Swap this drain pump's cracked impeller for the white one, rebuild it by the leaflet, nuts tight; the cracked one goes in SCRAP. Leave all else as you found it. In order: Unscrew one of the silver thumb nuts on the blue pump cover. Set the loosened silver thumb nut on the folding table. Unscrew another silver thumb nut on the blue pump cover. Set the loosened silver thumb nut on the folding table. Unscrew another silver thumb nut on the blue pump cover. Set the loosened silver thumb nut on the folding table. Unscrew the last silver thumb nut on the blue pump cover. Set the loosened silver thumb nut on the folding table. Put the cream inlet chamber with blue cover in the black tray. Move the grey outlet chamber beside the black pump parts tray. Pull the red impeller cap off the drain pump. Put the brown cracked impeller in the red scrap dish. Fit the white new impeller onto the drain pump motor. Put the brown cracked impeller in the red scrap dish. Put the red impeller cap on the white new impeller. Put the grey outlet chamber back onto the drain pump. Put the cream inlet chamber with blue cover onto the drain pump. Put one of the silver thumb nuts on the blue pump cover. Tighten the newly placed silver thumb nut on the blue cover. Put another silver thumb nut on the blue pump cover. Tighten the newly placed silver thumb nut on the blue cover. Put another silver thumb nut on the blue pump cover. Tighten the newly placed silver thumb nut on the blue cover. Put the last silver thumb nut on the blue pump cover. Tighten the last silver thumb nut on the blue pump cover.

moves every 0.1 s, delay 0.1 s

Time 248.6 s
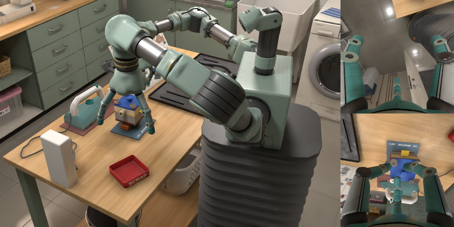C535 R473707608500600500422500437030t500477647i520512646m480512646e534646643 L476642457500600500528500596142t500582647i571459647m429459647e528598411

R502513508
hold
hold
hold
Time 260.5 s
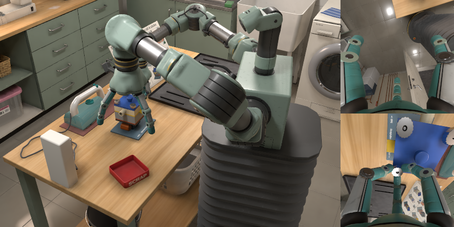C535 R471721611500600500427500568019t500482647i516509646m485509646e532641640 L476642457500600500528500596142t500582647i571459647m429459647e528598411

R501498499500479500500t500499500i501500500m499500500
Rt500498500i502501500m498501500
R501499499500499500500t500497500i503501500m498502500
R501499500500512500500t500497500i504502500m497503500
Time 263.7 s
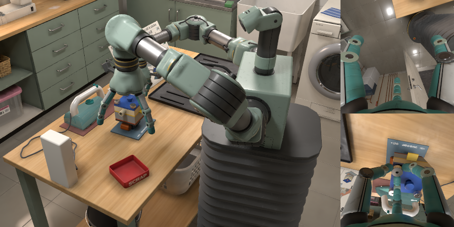C535 R471721611500600500425500434023t500481647i517510647m483510647e533655644 L476642457500600500528500596142t500582647i571459647m429459647e528598411

Rt500507497i494497497m505496497
R501499500t500513495i488494493m511493493
Rt500516493i484491490m516490490
Ri485492491
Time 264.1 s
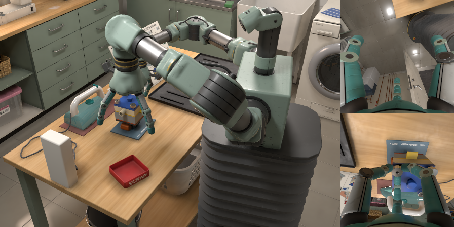C535 R471721610500600500420500440020t500482646i516509646m484510646e533655644 L476642457500600500528500596142t500582647i571459647m429459647e528598411

Rt500514494
Ri485492492
Rm515489491
R501498500500494501500
R501498500500482501500
R501498500500464500500
R501498500500445500500
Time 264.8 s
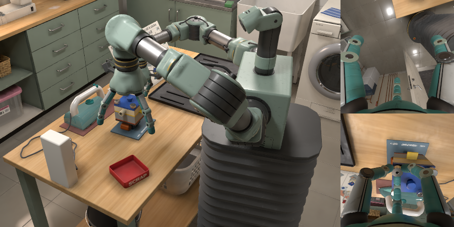C535 R471721610500600500423500436020t500482647i515509646m484509646e533655644 L476642457500600500528500596142t500582647i571459647m429459647e528598411

R501498500500431500500
R501498500500423500500t500512495i489490494m514493493
R501498500500420500500t500510495i491491494m512495494
R501498500500419500500t500511495i490489493m514494493
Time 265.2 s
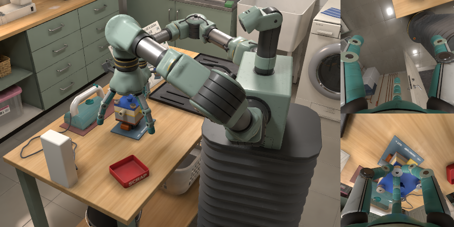C535 R471721611500600500476500403020t500482647i514511646m484508646e533653643 L476642457500600500528500596142t500582647i571459647m429459647e528598411

R501498500500418500500t500513494i487489492m516493492
R501498500500418500500i486488492
R501498500500417500500
R502498500500417500500t500513494i486488491m516492491
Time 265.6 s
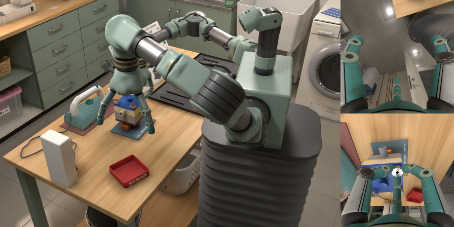C535 R471721611500600500558500419020t500482646i515510646m484509646e533649643 L476642457500600500528500596142t500582647i571459647m429459647e528598411

R502498500500417500500
R502498500500418500500
R501498500500418500500
R501498500500418500500
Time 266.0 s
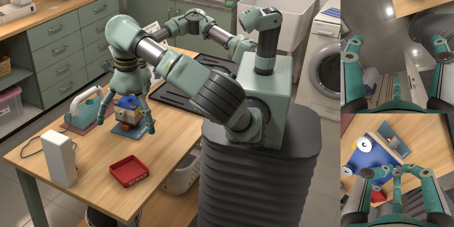C535 R471721610500600500600500493019t500482646i515510646m484509646e532647642 L476642457500600500528500596142t500582647i571459647m429459647e528598411

R501498500500418500500
R501498500500418500500
R501498500500418500500
R501498500500418500500i487487491
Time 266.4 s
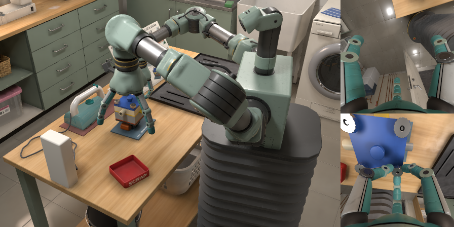C535 R471721610500600501570500571019t500482646i515510646m484509646e532645641 L476642457500600500528500596142t500582647i571459647m429459647e528598411

R501498501500417500500
R501498500500417500500
R501498500500417500500
R501498500500418500500
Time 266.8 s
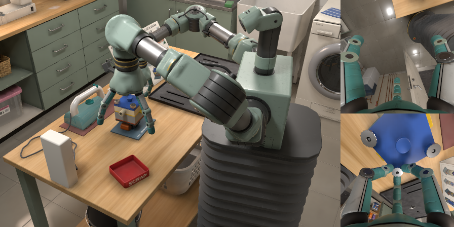C535 R471721610500600500491500600019t500482647i515510646m484509646e532643641 L476642457500600500528500596142t500582647i571459647m429459647e528598411

R501498500500424500500
R501498500500436500500
R501498500500453500500t500507497i493493496m508496496
R501498500500472500500t500501500i499500500m501500500
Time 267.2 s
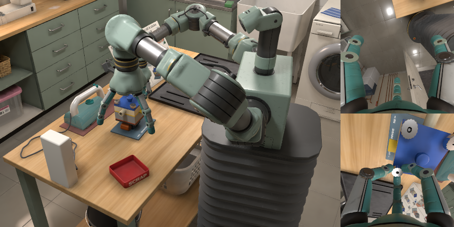C535 R471721610500600500421500562019t500482647i515509646m485508646e532641640 L476642457500600500528500596142t500582647i571459647m429459647e528598411

Rt500499500i501501500m499501500
Rt500498500i502501500m498502500
R501499500500505500500t500497499i504501499m497502499e497498497
R501499500500518500500t500497500i504501500
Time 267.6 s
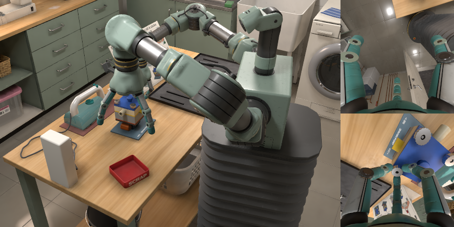C535 R471721610500600500409500541024t500480647i517511646m482509646e532641640 L476642457500600500528500596142t500582647i571459647m429459647e528598411

R502499500500536500500t500497500i502501500
R502499500500555500500t500498500i501501501m499501501
R502499500500569500500i501500501m499501501
R502499500500577500500i501500500
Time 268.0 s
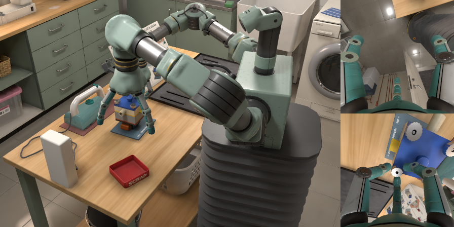C535 R471721610500600500424500565030t500476647i520512646m480511646e532641640 L476642457500600500528500596142t500582647i571459647m429459647e528598411

R501499500500580500500
R501499501500582500500
R501499501500582500500
R502499500500582500500
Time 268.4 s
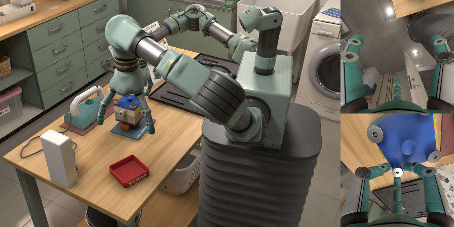C535 R471721610500600500496500600031t500476647i520512646m480512646e532642640 L476642457500600500528500596142t500582647i571459647m429459647e528598411

R502499500501582500500
R502499500500582500500
R501499500500583500500
R501499500500583501500
